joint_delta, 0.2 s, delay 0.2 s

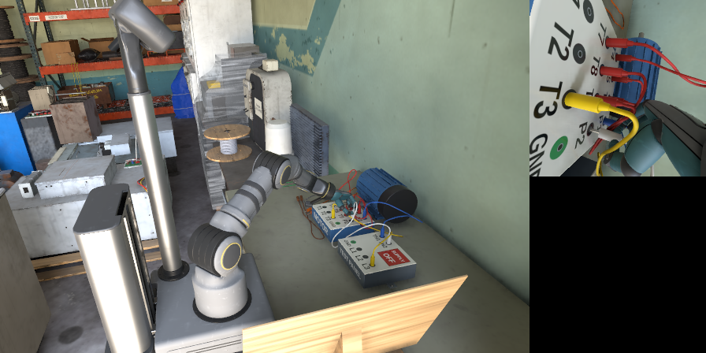R joints -38 57 13 70 91 -55 -124, 575 309 88, 41 -62 -67, 86 51 5, 2, tips 13 28 90, 17 47 92, 6 38 52. Torso joints 586. Base. Camera 35 -741 764, 19 89 -41, 97 -23 -6

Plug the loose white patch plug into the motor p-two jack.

R493501501504500494506499t504521488i503481486m500500501 B500500500
